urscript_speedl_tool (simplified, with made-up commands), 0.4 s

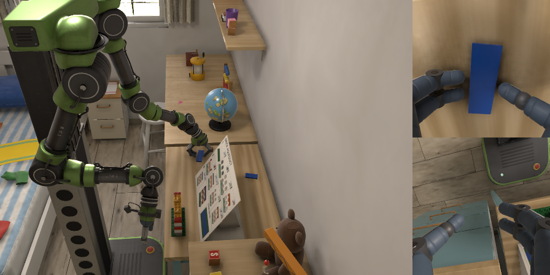R -197 1101 854, -12 99 -1, 4 2 100, 45, tips 0 -31 145, 12 31 147, -12 30 146. L -8 1302 1541, 3 100 0, 99 -3 -12, 39, tips 0 29 130, 12 -27 131, -12 -27 131. Base. Camera 1305, 1 61 80, 100 -2 0

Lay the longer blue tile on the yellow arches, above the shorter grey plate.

right: speedl(in_tool([0.000, 0.000, 0.000, 0.00, 0.00, 0.00]), a=5)
right: rq_move(165)
right: set_thumb([0.000, 0.000, 0.000])
right: set_index([0.000, 0.000, 0.000])
right: set_middle([0.000, 0.000, 0.000])
left: speedl(in_tool([0.000, 0.000, 0.000, 0.00, 0.00, 0.00]), a=5)
left: rq_move(193)
left: set_thumb([0.000, -0.010, 0.002])
left: set_index([0.000, 0.012, 0.001])
left: set_middle([0.000, 0.011, 0.001])
set_base([0.000, 0.000, 0.000])
